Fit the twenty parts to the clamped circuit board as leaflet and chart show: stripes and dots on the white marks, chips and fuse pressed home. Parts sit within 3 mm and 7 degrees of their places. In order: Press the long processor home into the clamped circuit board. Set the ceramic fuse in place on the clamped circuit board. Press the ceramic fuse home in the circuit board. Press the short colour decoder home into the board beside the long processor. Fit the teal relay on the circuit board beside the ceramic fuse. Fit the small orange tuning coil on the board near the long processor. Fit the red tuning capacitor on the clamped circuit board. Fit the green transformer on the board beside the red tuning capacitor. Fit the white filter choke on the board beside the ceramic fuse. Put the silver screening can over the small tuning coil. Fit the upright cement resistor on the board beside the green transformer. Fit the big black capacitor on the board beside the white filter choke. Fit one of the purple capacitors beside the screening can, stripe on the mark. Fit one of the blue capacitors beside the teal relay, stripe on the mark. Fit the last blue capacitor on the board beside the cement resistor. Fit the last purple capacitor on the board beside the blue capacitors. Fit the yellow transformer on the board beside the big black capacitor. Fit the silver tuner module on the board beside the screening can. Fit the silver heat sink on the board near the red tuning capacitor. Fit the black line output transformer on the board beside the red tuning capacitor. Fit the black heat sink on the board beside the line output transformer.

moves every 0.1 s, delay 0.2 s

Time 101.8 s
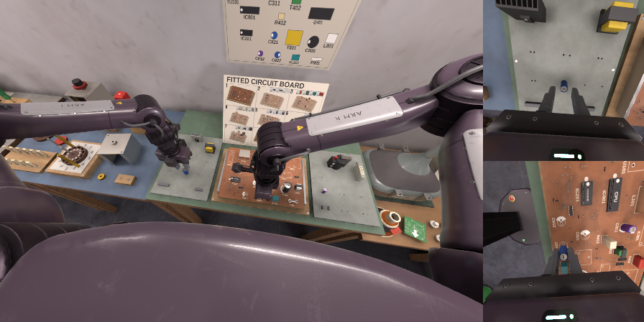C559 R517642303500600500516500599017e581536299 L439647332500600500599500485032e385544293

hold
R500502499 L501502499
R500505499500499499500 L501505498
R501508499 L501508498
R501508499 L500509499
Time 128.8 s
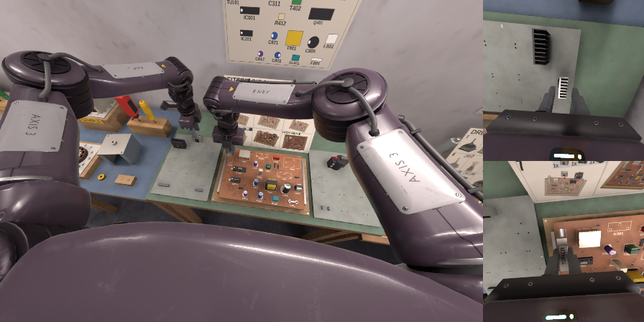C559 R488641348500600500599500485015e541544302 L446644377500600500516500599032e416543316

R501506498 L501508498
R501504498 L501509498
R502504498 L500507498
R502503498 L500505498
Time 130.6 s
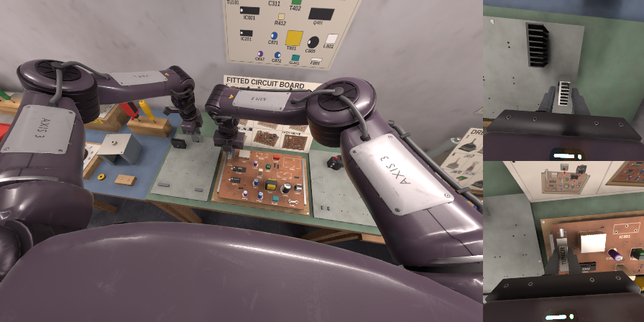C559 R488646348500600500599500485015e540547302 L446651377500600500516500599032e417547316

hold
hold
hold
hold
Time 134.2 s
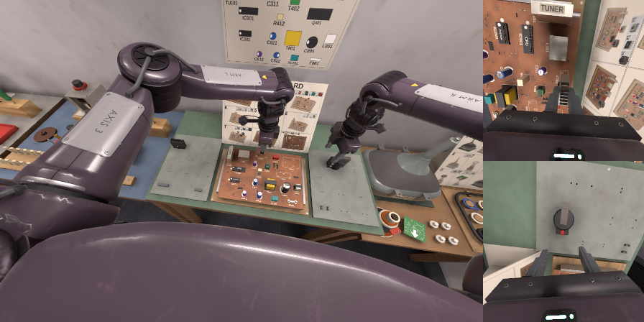C559 R591636341500600500502500400060e613541275 L522638351500600500515500599017e458543320

R515501498500507499500
R506501499 L498499499
hold
R499500499
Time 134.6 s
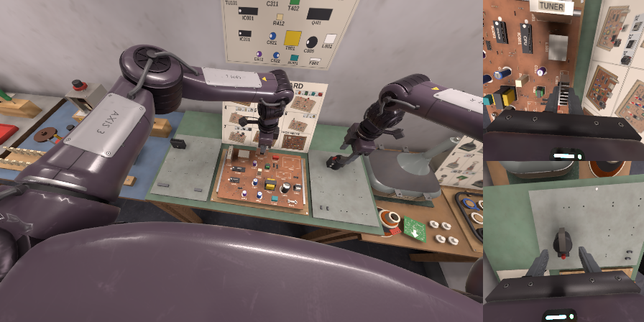C559 R604637341500600500486500401060e615542272 L521639351500600500515500599017e458543320

hold
hold
hold
hold
L498499499
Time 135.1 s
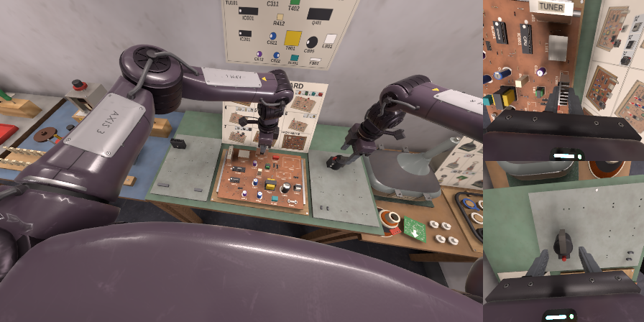C559 R604638341500600500486500401060e615542272 L521639351500600500515500599017e458543320

R497499499 L497499499
R496499499 L497499499
hold
L498499499
hold
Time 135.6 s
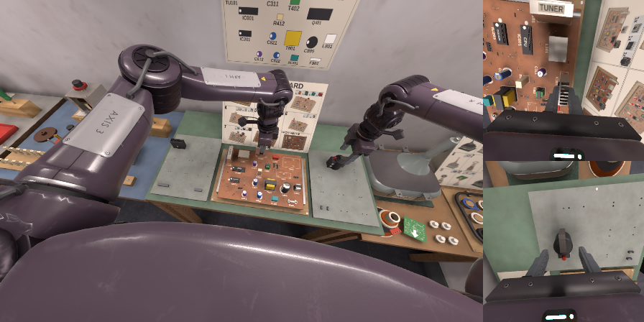C559 R604638341500600500486500401060e615542272 L521639351500600500516500599017e458543320

hold
R500502500500501500500 L499502499500499500500
R500506500 L499504499
R499509499 L500506499
R499511498 L499507499
R499513499e495504507 L499506498
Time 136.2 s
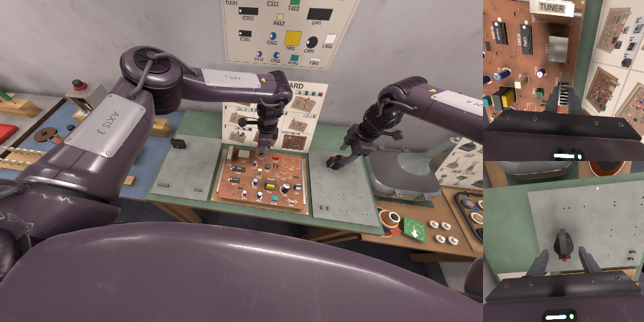C559 R604639341500600500485500401060e615543272 L521640351500600500515500599017e458544320

R498513499 L499505498
R498511499 L498504499
R499510499 L498503499
R500508499 L499502499
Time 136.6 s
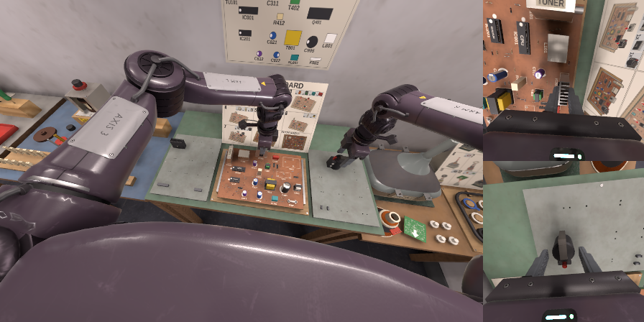C559 R604645341500600500485500401060e614544274 L521642351500600500515500599017e459545320

R499505499 L499501499
R499503499
hold
hold
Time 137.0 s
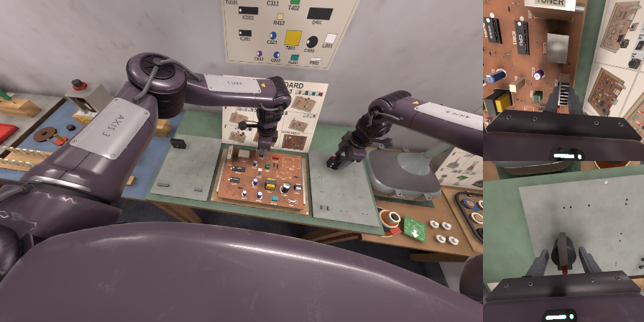C559 R604649341500600500485500401060e614547275 L521644351500600500515500599017e459546320

hold
R499499499500500500475 L498501499500500500510
hold
hold
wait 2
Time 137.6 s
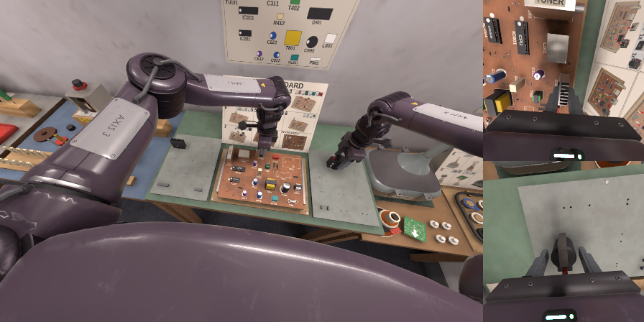C559 R604649341500600500485500401060e614547275 L521644351500600500515500599026e459546320

hold
hold
hold
L499499499
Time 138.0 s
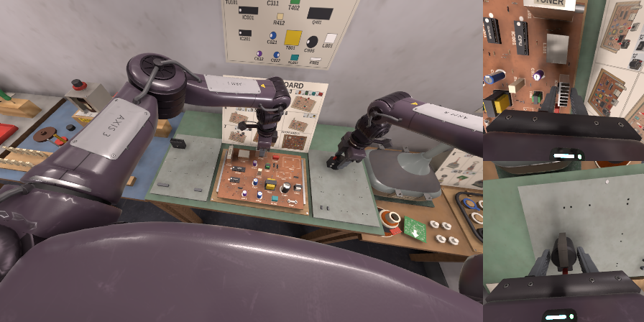C559 R604649341500600500485500401046e614547274 L521644351500600500515500599027e459546320

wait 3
R499495499 L499495499
R498491499 L498490499e503494498
R497488499 L495484499e498490500
R494487498 L490479500500500500509e492488501
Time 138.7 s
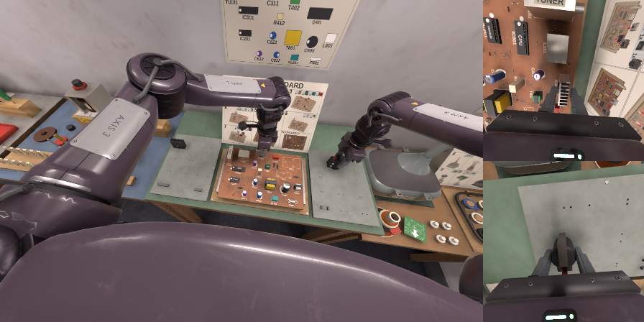C559 R604649341500600500485500401045e614547274 L521643351500600500515500599027e459546320

R487485499 L478480502e483488502
R481486499 L464485504e470491503
R475486499 L454489507e463492502
R472487499 L449493508e460491499
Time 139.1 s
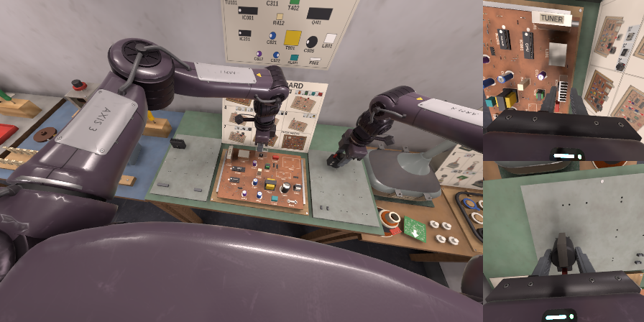C559 R600644341500600500485500401045e613544274 L514635352500600500515500599027e449539321

R472488499 L447496508
R473488499 L448498508
R473489498 L449500508500499500500
R472490498 L448502508
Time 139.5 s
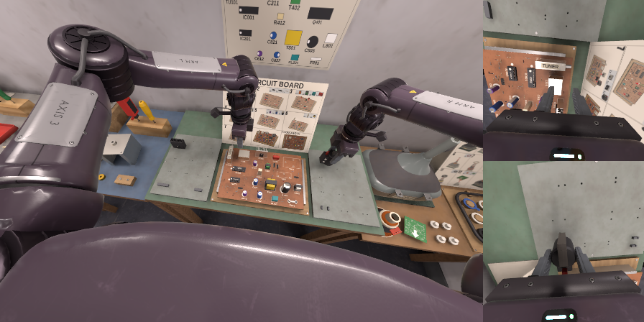C559 R590639341500600500485500401045e613543275 L495632355500600500515500599036e435536320

R472491499 L447504508
R472492499e489496512 L447505508e472500490
R472495499e487492513 L448506508e476499490
R473497499e485491514 L448507508e478502490
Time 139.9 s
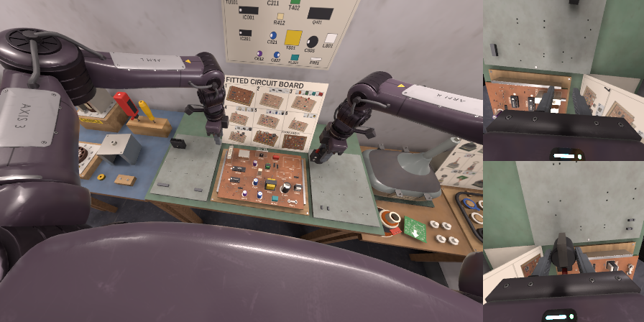C559 R579635341500600500485500401045e610542278 L473633360500600500514500599036e418536316

R473498498e485495513 L448508508e479504490
R473499499e486500513 L448507508e482503490
R474500499e485501513 L450507508
R475500498 L453507508e487509493
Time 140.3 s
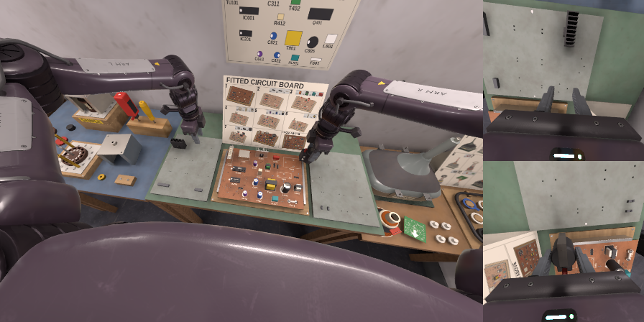C559 R565635341500600500485500401045e604539284 L447638364500600500514500599036e404537309

R479501498 L460506506e490513495
R484502499 L469506503500499501500
R491502499 L482505501
R497501499 L493503500
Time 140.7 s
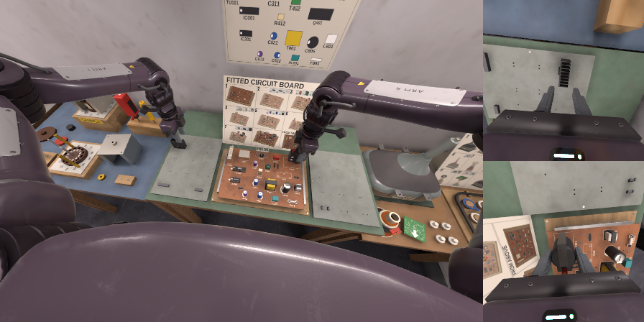C559 R555636341500600500485500401045e600539288 L428641368500600500514500599036e399541306

L499501500
R501499498 L501500499
hold
hold
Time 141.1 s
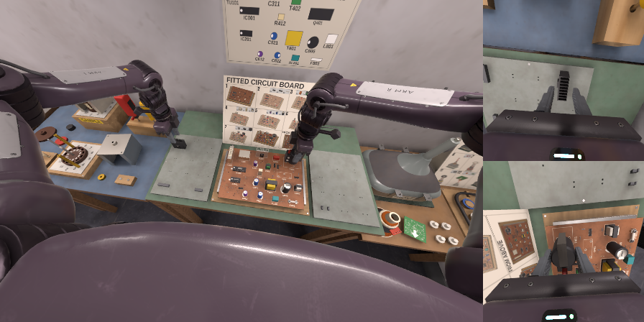C559 R553637341500600500485500401045e599540289 L424643369500600500513500599036e398541306

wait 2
R501499499
R502499499 L502499498
R503499498 L503499498
R502499498
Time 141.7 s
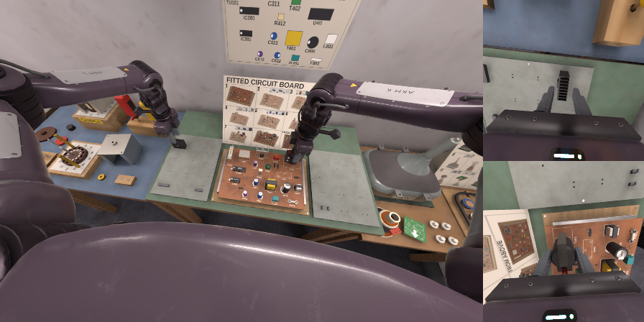C559 R553637341500600500485500401045e599540289 L424643369500600500513500599036e398541306

hold
hold
R501501499 L500502498500501500500
R501504499500501501500 L500505498500502500500
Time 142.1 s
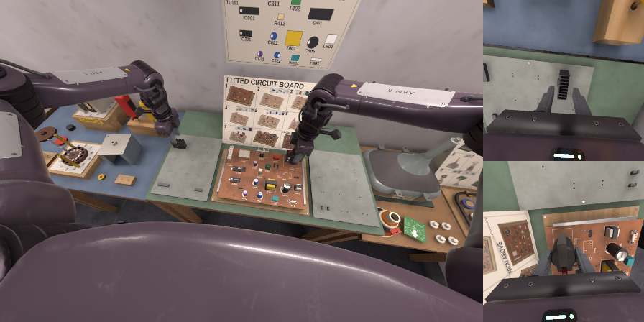C559 R554637341500600500485500401045e599540289 L425643368500600500513500599036e398541306

R501506498 L500508498
R501507498 L501509498
R501506498 L501510498
R500504499 L500509499
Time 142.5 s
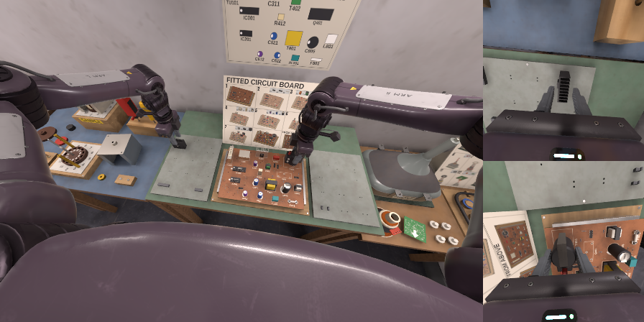C559 R554640341499600500484500401045e599542289 L425647368500600499515501599036e399543306

R500502499 L500507499
R501502499 L500505499
R501501499 L501502499
R500500499 L501500498
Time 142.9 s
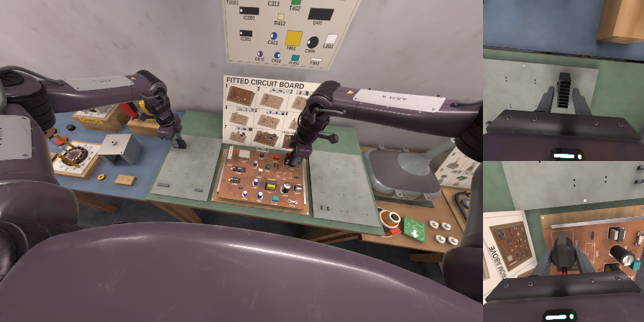C559 R554642341499600500484500401045e599543289 L425650368500600500515500599036e400545307

hold
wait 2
R501500498500500500510 L500499499500500500475
hold
hold
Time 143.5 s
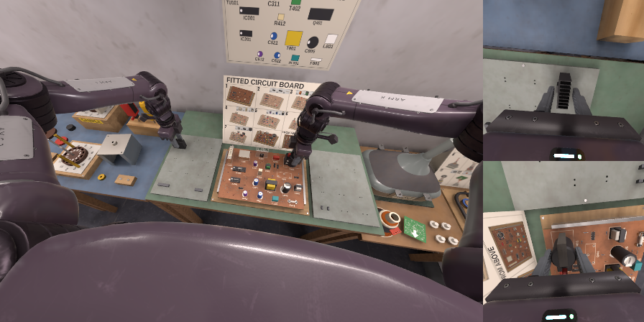C559 R554643341500600500484500401045e599543289 L425651368500600500515500599036e400545307

hold
R500500499
hold
hold
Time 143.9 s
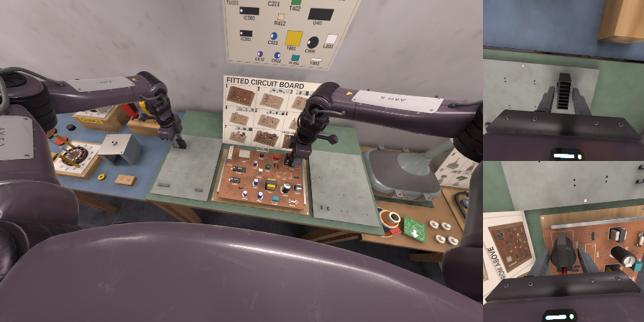C559 R554643341500600500484500401055e599543289 L425651368500600500515500599022e400545307

hold
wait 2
R501495499 L500495498
R501491499 L501491498
R501487498 L504487498
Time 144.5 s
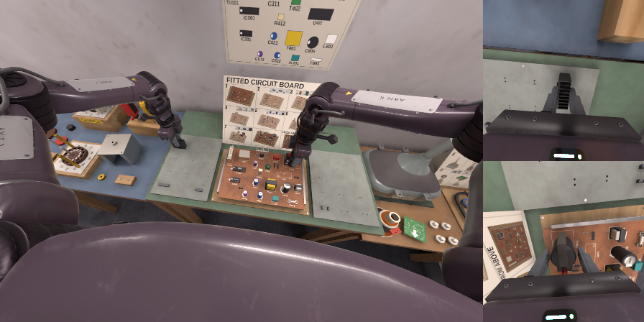C559 R554642341500600500484500401055e599543289 L425650368500600500515500599021e400545307

R502484498 L508485496
R504482497 L519484492
R507482495 L532483488
R518483492e511488489 L541481485e509491506
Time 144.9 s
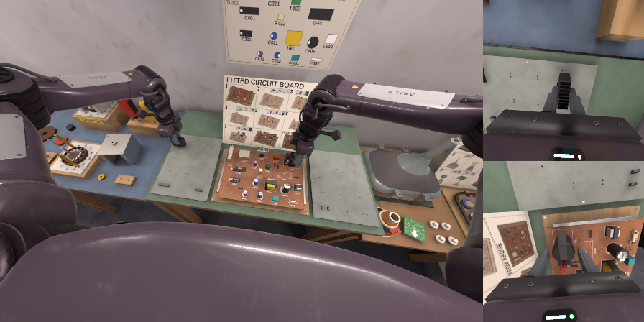C559 R554637341500600500484500401055e600541289 L427645367500600500515500599021e399543306

R529486487e516483483 L546480483e512490507
R537488483e521486477 L548480482e514492509
R541489480e524493473 L548481482e516493510
R543491480e524497472 L547482482e521494511
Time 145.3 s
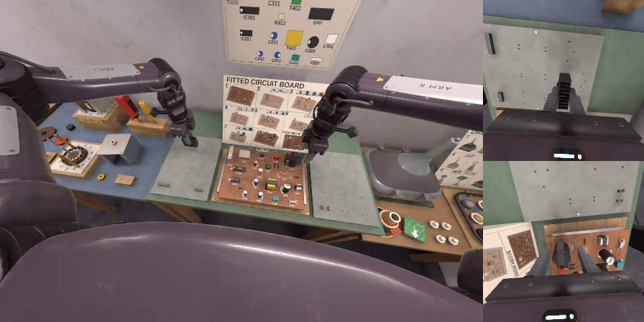C559 R566629336499600500484500401055e608534280 L448636360500600500515500599021e403538308

R543493481e521499471 L547483482e522494512
R541495481 L546485483e527489512
R539496482 L546486483e529485511
R533496485500500499500 L546488483e531490511
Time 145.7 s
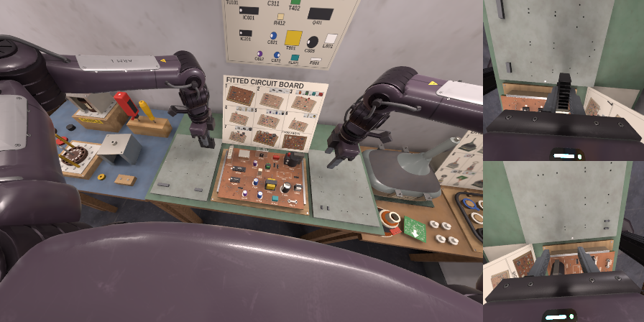C559 R582626328499600500484500401055e616533269 L466630354500600500515500599021e408536312

R524496488 L546491482e533496511
R514497492 L545494483e534498510
R506498496 L545496483e538491507
L545498483e539491505
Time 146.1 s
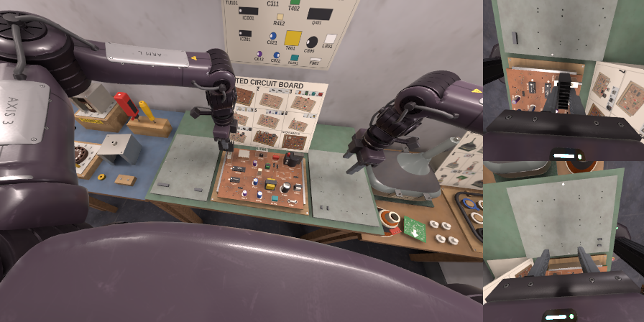C559 R595625323500600500484500401055e622534258 L487625346499600500515500599021e421531317

L545499483
L545501483
L545504483
R499499499 L545505483
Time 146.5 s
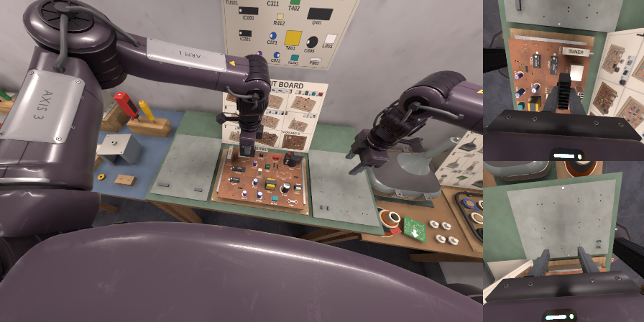C559 R596625322500600500484500401055e622534257 L507625339499600500515500599021e438529319

L544507482
L544509483e544509493
L542512484e544509490
L535513487
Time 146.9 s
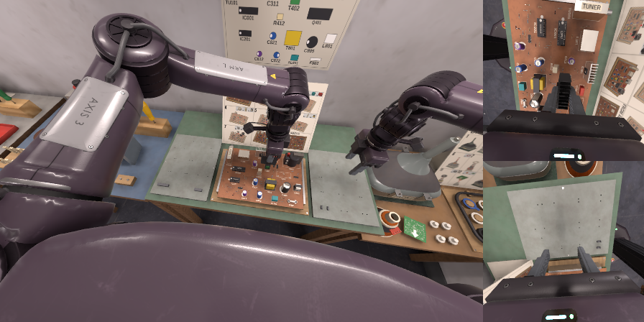C559 R596625322500600500484500401055e622534257 L530629331499600499515501599021e462534318

L526513489
L515512493501500499500
L506510497
L500508499
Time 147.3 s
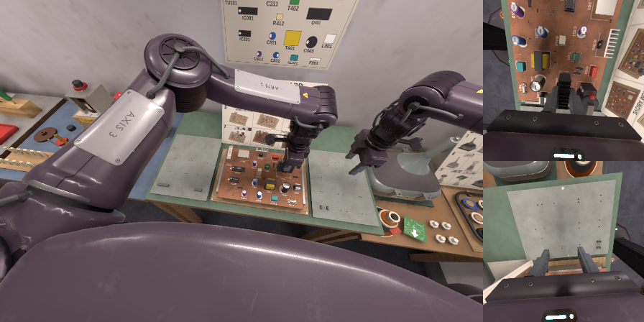C559 R596625322500600500484500401055e622534257 L542634326499600500515500599021e472538315

L499505499
L499503499
hold
hold
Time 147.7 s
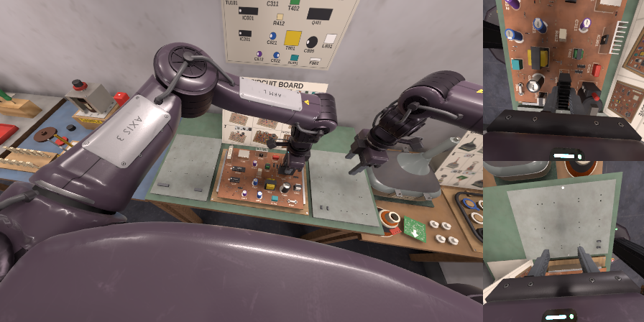C559 R596625322500600500484500401055e622534257 L543638326500600500515500599021e475540314

hold
L498499499
hold
R498498499 L498499499
R497498499 L497500499
hold
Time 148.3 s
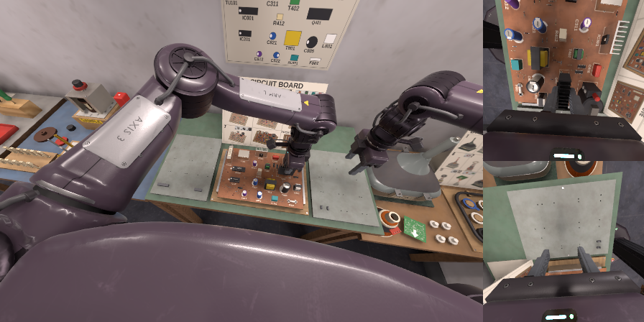C559 R596625322500600500484500401055e622534257 L543638326500600500515500599021e475541314

L497499499
hold
hold
L500502499
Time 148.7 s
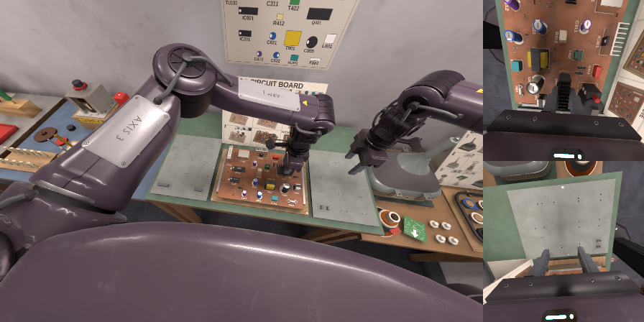C559 R595625322500600500484500401055e622534257 L542638326500600500515500599021e474541314

L500505499
L499507499
L499508499
L499507499
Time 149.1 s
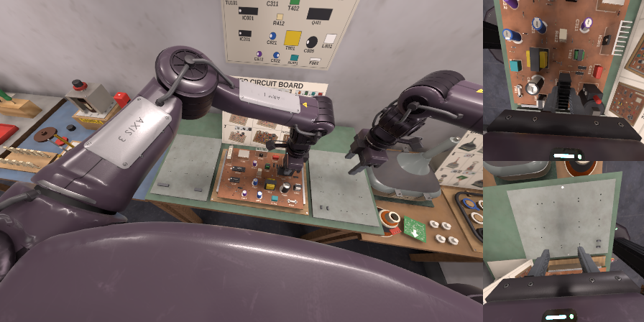C559 R595625322500600500484500401055e622534257 L543640326500600500515500599021e475542314

L498505499
L498503499
L498503499
L499502499
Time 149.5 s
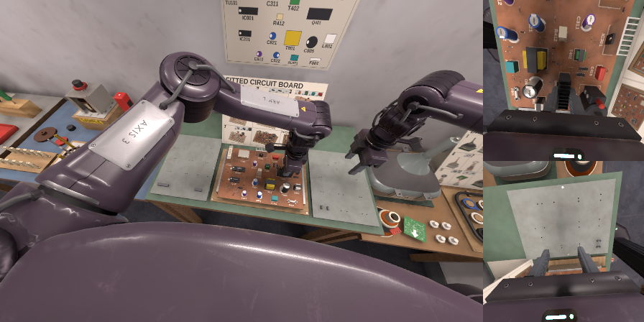C559 R595625322500600500484500401055e622534257 L543643326500600500515500599021e475543314

L499501499
hold
hold
L499499499
hold
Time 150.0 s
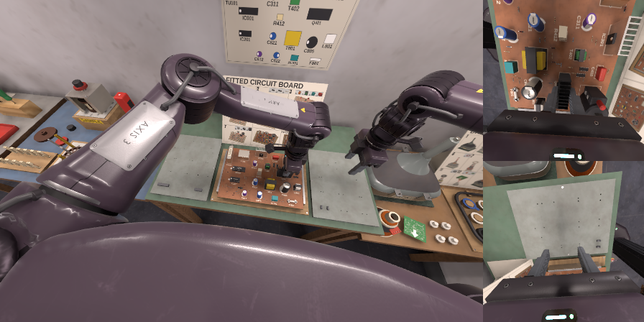C559 R595625322500600500484500401055e622534257 L543644326500600500515500599021e475544314

hold
hold
L499499499500500500510
hold
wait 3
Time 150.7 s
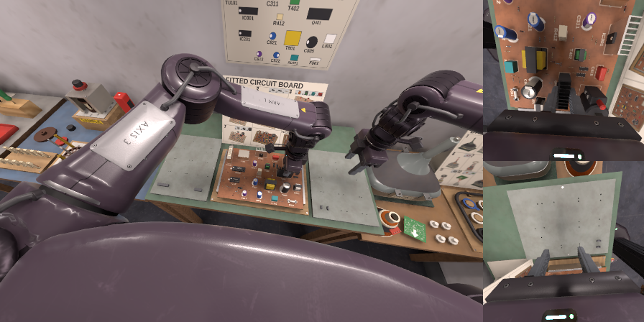C559 R595625322500600500484500401055e622534257 L543644326500600500515500599026e475544314

hold
L498498499
L498496499
L498492500
L498488499
L497486499
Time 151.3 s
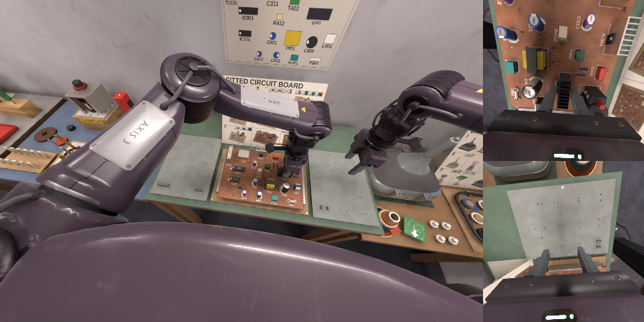C559 R595625322500600500484500401055e622534257 L543643326500600500515500599031e475544314

L495485499
L488485501500500500509
L474486503
L461488505
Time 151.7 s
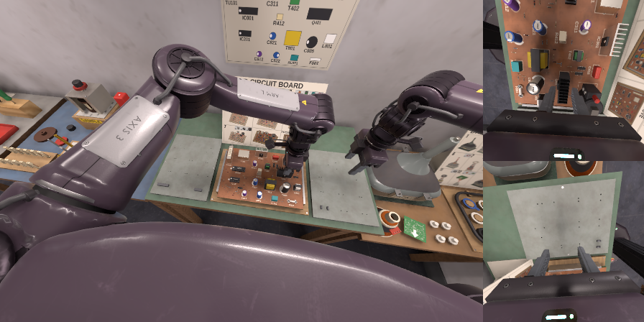C559 R595625322500600500484500401055e622534257 L542637326500600500515500599031e473540315

L452489506e457488510
R498499499 L448491506e454488507
L448491506
L449492506
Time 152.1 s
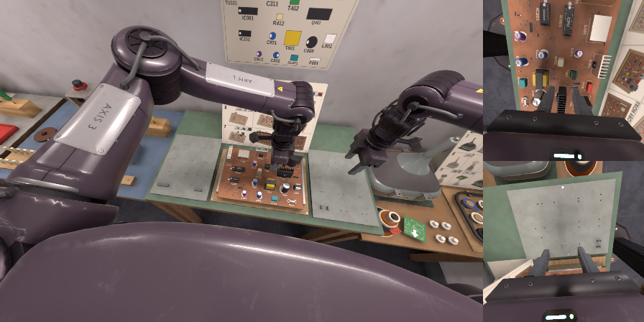C559 R595625322500600500484500401055e622534257 L527632329500600500515500599040e458536319

L449493507
L448495507
L447495507e456493491
L448495506e458493488
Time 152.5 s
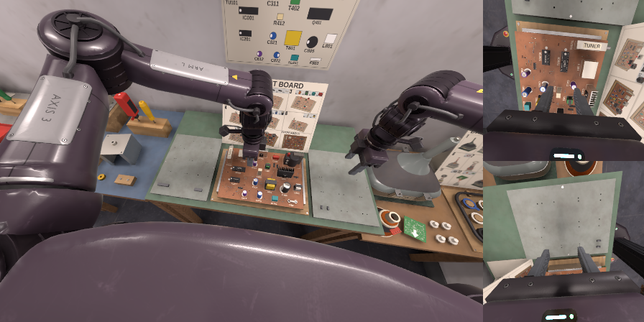C559 R595625322500600500484500401055e622534257 L504629332500600500515500599040e436532320

L448496506e460497486
L448497506e460499483
L449496507e462499481
L449497507e465501480
